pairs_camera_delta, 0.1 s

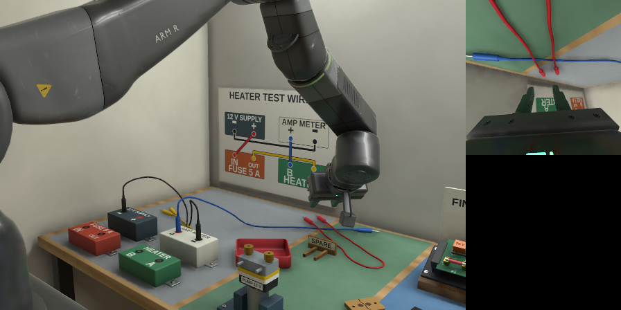R 203 104 971, -8 43 90, -100 2 -10, 38. Base. Camera 347, 0 -98 -20

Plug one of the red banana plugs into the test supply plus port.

position x=+0 y=+19 z=+4 rotation rx=+0.0 ry=+0.4 rz=+0.2 grip=-14
